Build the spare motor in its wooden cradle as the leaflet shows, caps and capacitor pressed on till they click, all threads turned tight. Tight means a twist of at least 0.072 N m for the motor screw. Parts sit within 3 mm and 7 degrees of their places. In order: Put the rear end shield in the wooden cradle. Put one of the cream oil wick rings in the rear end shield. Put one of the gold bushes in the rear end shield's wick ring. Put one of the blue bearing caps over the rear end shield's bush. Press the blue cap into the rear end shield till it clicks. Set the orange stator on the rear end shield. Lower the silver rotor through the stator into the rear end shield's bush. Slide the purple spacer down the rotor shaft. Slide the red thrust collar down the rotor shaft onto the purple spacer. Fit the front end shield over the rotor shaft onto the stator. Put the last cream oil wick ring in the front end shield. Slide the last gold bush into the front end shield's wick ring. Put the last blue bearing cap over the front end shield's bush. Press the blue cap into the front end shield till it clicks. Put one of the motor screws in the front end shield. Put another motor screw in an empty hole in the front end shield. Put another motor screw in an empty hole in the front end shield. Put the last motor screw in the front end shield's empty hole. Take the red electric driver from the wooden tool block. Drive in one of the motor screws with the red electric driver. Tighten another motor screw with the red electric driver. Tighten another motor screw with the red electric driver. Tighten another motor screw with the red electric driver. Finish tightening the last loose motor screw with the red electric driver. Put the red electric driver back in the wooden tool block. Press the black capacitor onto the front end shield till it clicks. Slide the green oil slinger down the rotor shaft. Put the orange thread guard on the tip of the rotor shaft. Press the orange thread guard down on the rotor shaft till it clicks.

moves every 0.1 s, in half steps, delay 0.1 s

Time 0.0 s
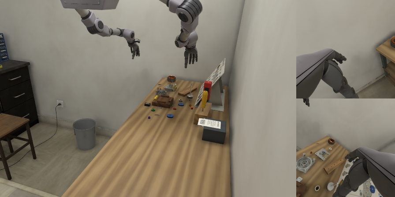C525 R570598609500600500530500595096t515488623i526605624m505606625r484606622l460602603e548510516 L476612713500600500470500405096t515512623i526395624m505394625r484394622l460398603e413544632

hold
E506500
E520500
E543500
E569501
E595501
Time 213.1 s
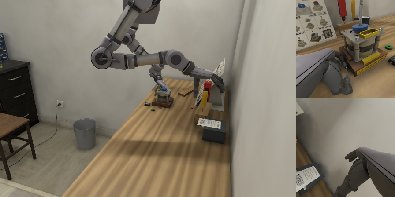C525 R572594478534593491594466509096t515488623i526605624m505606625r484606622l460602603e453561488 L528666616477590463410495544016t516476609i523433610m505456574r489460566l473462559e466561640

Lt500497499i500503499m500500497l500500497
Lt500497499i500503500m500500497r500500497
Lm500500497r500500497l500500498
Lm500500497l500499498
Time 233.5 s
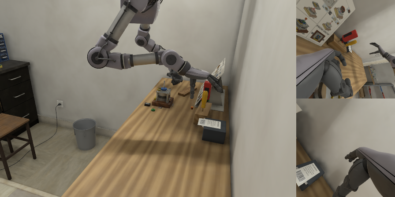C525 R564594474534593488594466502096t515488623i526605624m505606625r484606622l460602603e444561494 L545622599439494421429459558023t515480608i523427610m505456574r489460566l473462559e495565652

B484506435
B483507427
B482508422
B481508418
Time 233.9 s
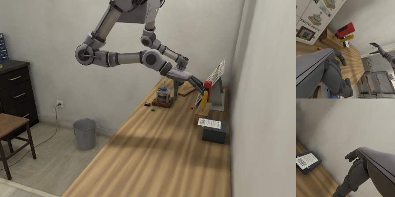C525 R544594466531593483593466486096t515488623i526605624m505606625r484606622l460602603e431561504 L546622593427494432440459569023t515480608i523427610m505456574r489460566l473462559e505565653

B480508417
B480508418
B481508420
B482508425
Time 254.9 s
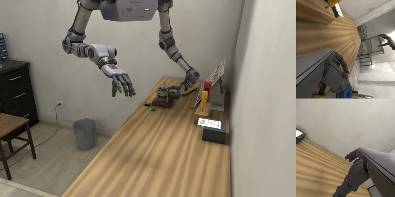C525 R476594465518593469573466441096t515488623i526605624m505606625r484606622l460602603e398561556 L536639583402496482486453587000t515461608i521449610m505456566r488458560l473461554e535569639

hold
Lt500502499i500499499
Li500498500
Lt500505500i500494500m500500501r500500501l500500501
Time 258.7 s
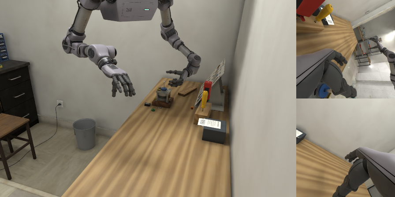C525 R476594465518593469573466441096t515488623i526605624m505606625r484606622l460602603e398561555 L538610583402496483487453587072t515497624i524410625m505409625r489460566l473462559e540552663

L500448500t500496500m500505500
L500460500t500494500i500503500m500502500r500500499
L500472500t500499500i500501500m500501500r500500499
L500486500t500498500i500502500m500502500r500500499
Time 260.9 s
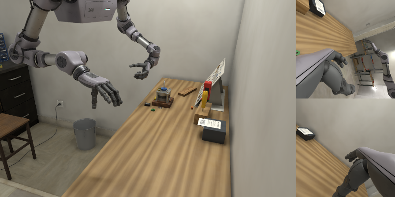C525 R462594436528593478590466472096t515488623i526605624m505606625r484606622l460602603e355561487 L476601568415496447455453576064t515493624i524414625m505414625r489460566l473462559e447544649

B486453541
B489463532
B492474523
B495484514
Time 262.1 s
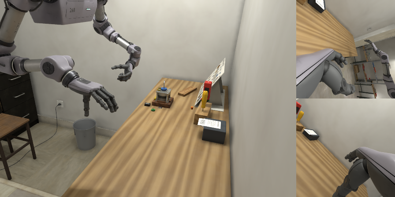C525 R461594425531593482593466484096t515488623i526605624m505606625r484606622l460602603e348561466 L457601558422496437446453570064t515493624i524414625m505414625r489460566l473462559e423544637

L544462501514500482500
L572474498517500480500
L594486495519500476500
L602492498520500474500
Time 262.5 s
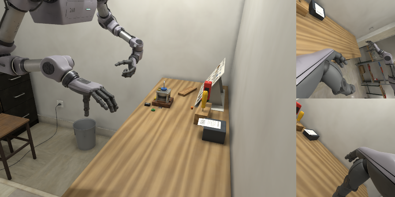C525 R461594425531593482593466484096t515488623i526605624m505606625r484606622l460602603e348561466 L468594558423512438440453565064t515493624i524414625m505414625r489460566l473462559e434535643

L605494498522500473500
L606494497522498473500
L608496496522498473500
L606496497523500472500
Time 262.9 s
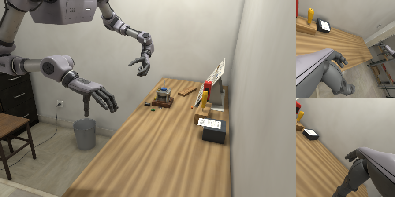C525 R461594425531593482593466484096t515488623i526605624m505606625r484606622l460602603e348561466 L487594558426533441433455559064t515493624i524414625m505414625r489460566l473462559e440538641

L606496497523500472500
L605496495522500473500
L605496495522500473500
L607498494523500472500
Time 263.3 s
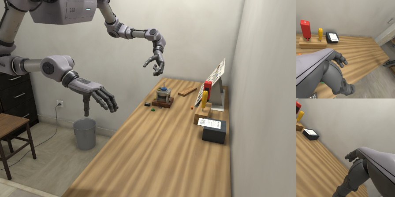C525 R461594425531593482593466484096t515488623i526605624m505606625r484606622l460602603e348561466 L509594558435555448424460552064t515493624i524414625m505414625r489460566l473462559e448550631

L602498495523500472500
L605498495523500472500
L607498494522500470500
L604500494523500472500
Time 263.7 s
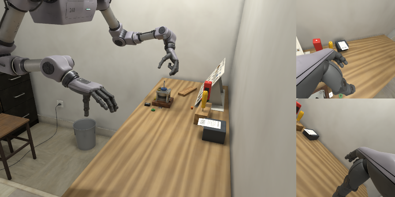C525 R461594425531593482593466484096t515488623i526605624m505606625r484606622l460602603e348561466 L532594558448574458417468546064t515493624i524414625m505414625r489460566l473462559e459560614

L604500494523502472500
L604498494523502472500
L605500495525500470500
L604500494525500470500
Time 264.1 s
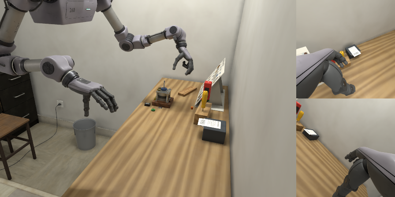C525 R461594425531593482593466484096t515488623i526605624m505606625r484606622l460602603e348561466 L557594557466590472412480542064t515493624i524414625m505414625r489460566l473462559e475563592

L603502492523500472500
L601502494523502472500
L593502493523502475500
L581504495520500477500
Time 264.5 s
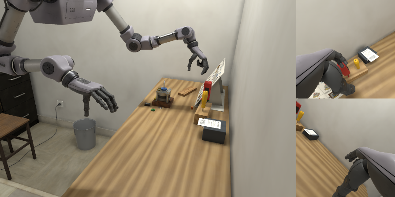C525 R461594425531593482593466484096t515488623i526605624m505606625r484606622l460602603e348561466 L576594557482597485409489540064t515493624i524414625m505414625r489460566l473462559e484560581

L567512494517500480500
L551520495514500482500
L529526496509500486500
L511528498508500491500
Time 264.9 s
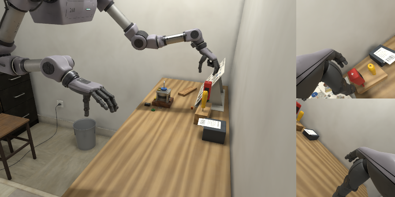C525 R461594425531593482593466484096t515488623i526605624m505606625r484606622l460602603e348561466 L592596557497600497408498539064t515493624i524414625m505414625r489460566l473462559e492555571

L502520499
hold
hold
hold
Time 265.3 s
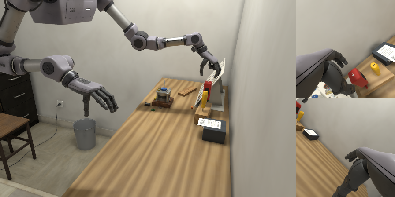C525 R461594425531593482593466484096t515488623i526605624m505606625r484606622l460602603e348561466 L593599556500600500408500539064t515493624i524414625m505414625r489460566l473462559e491555570

L500518497
L503534495
L503548495
L505552493
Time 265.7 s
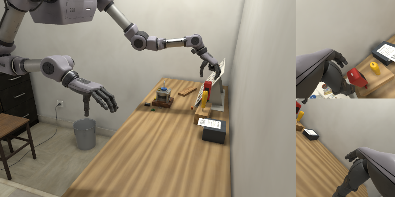C525 R461594425531593482593466484096t515488623i526605624m505606625r484606622l460602603e348561466 L593602556500600500408500539064t515493624i524414625m505414625r489460566l473462559e491555570

L502558496
L502558499
L500556500
L502546499500498497500
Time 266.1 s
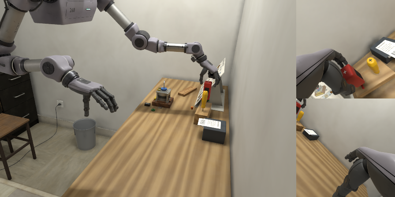C525 R461594425531593482593466484096t515488623i526605624m505606625r484606622l460602603e348561466 L594614555499600500408499539064t515493624i524414625m505414625r489460566l473462559e493554567

L502538499
L500532500
L500524500
L500516500
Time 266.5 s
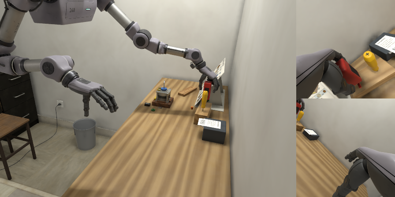C525 R461594425531593482593466484096t515488623i526605624m505606625r484606622l460602603e348561466 L594622555500600500408500538064t515493624i524414625m505414625r489460566l473462559e495552566

L498508501
hold
hold
L500500500
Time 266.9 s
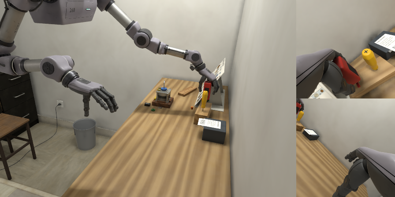C525 R461594425531593482593466484096t515488623i526605624m505606625r484606622l460602603e348561466 L594624555501600500408501538064t515493624i524414625m505414625r489460566l473462559e495551565

Lt500499500i500502500m500502500
Lt500495500i499505500m500505500
Lm500505500
Lt500495500i500505500m500505500
Lt500496500i500505500m500505500
Lt500496500i500505500m500505500
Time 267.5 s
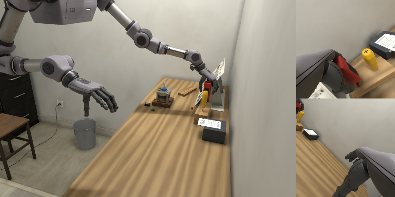C525 R461594425531593482593466484096t515488623i526605624m505606625r484606622l460602603e348561466 L594624555501600500408501538054t515488624i524419625m505419625r489460566l473462559e495551565

Lt500496500i500505500m500505500
Lt500496500i500505500m500505500
Lt500496500i500505500m500505500
Lt500496500i500505500m500505500
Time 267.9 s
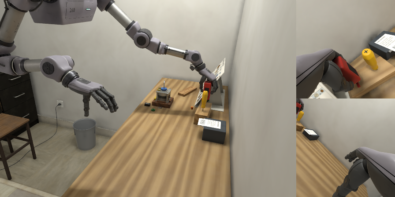C525 R461594425531593482593466484096t515488623i526605624m505606625r484606622l460602603e348561466 L594624555501600500408501538043t515483624i523425625m505426625r489460566l473462559e495551565

Lt500496500i500505500m500501500
Lt501488498i500505499m500506498r500500499
Lt503463488i499517495m500517493r500500497l500500498
Lt507445472i498528490m500527487
Lt508442466i497531488m500530485r500500497l500500498
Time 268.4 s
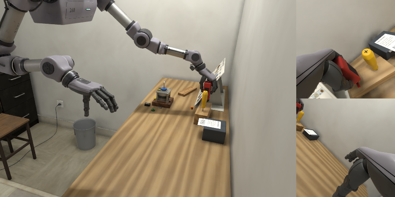C525 R461594425531593482593466484096t515488623i526605624m505606625r484606622l460602603e348561466 L594624555501600500408501538037t515480624i523428625m505428625r489460565l473462559e495551565

L500496500t509442465i497533486m500532484r500500497l500500498
L500494500t509442465i497534486m500533484l500500498
L501486502r500500497l500500498
L503478500i497533487l500500498
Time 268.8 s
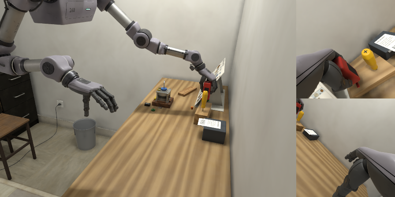C525 R461594425531593482593466484096t515488623i526605624m505606625r484606622l460602603e348561466 L593624555500600500408500538035t513479624i523429625m505429625r489460561l473462556e495551565

L504466502t512441464m500532484r500499497l500499498
L503458500
L501446502t512440463r500499497l500499498
L502436499
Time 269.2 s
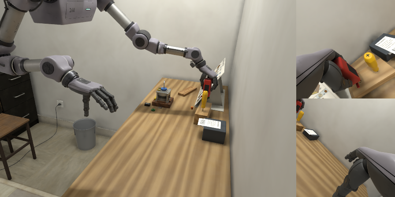C525 R461594425531593482593466484096t515488623i526605624m505606625r484606622l460602603e348561466 L594617555500600500408500538035t513479624i523430625m505429625r488459558l473461553e492554567

L503434500
L501436502r500499499l500499499
L495440504500492500500
L484448509498484501500
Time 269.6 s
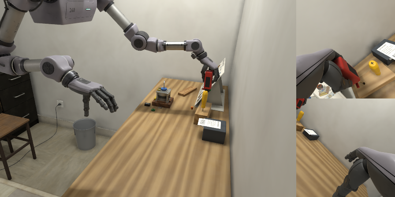C525 R461594425531593482593466484096t515488623i526605624m505606625r484606622l460602603e348561466 L594606555501600500408501538035t513480624i523430625m505429625r488458556l472461552e491555568

L461462519500476503500
L437476531501472502500
L420486539500468500500
L412490542500466500500
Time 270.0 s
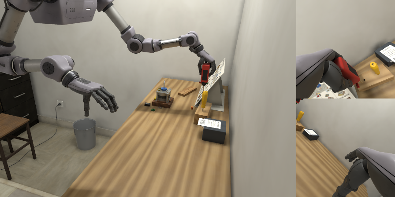C525 R461594425531593482593466484096t515488623i526605624m505606625r484606622l460602603e348561466 L586597559500600500403500524035t513480624i523430625m505429625r488458556l472460551e483561572

L412490545500464500500
L414492544500464503500
L411494544500466503500
L411492544500466500500t513440463m500531485r500499500
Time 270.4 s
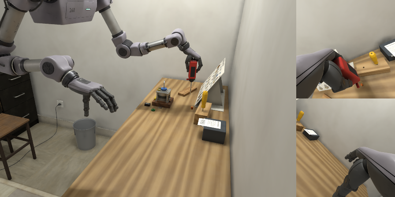C525 R461594425531593482593466484096t515488623i526605624m505606625r484606622l460602603e348561466 L568596567501600500400500499035t513480624i523430625m505429625r488458556l472460551e467570579

L411492544500466500500
L415492543500466503500
L421494540500468503500
L433496535501472502500
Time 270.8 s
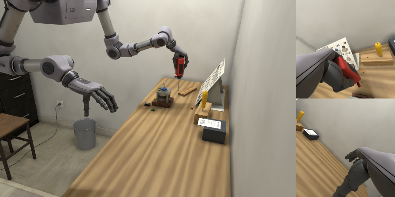C525 R461594425531593482593466484096t515488623i526605624m505606625r484606622l460602603e348561466 L550594576501600500403501475035t518480625i523430625m505431625r488457556l472460551e451573587

L446502529501478502500
L456510523500480500500
L472518514500486500500
L487520506500490500500t506439462m500528486
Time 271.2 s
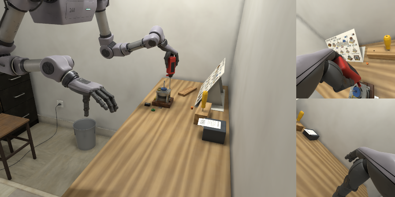C525 R461594425531593482593466484096t515488623i526605624m505606625r484606622l460602603e348561466 L538594582501600500409500459035t519480625i523430625m505431625r488457556l472460551e441574592

L498514501
L500504500500498503500
L500500500
L502498499500500500500
